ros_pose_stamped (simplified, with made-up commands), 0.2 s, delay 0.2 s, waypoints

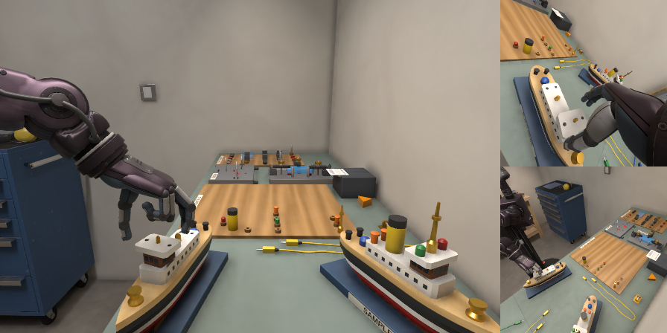R 216 -552 160, 1 -1 -100, 81 -59 1, 69, tips 13 -1 104, 20 80 105, 5 80 105, -9 34 56, -18 33 50. Base. Camera -14 -900 357, 77 58 -26, 60 -80 -1
pose: {position: {x: 0.2155, y: -0.5525, z: 0.1595}, orientation: {x: 0.892, y: 0.452, z: 0.003, w: 0.005}}
gripper: {position: 0.0686}
thumb: {thumb_x: 0.0128, thumb_y: -0.0013, thumb_z: 0.1042}
index: {index_x: 0.0201, index_y: 0.0800, index_z: 0.1051}
middle: {middle_x: 0.0052, middle_y: 0.0798, middle_z: 0.1051}
ring: {ring_x: -0.0086, ring_y: 0.0337, ring_z: 0.0558}
little: {little_x: -0.0180, little_y: 0.0328, little_z: 0.0502}
base: {forward: 0.0000, left: 0.0000, turn_left: 0.000}

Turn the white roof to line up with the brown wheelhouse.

pose: {position: {x: 0.2155, y: -0.5524, z: 0.1602}, orientation: {x: 0.852, y: 0.524, z: 0.004, w: 0.005}}
gripper: {position: 0.0690}
thumb: {thumb_x: 0.0129, thumb_y: -0.0012, thumb_z: 0.1042}
index: {index_x: 0.0200, index_y: 0.0805, index_z: 0.1050}
ring: {ring_x: -0.0087, ring_y: 0.0333, ring_z: 0.0551}
little: {little_x: -0.0173, little_y: 0.0329, little_z: 0.0496}
base: {forward: 0.0003, left: 0.0003, turn_left: 0.000}
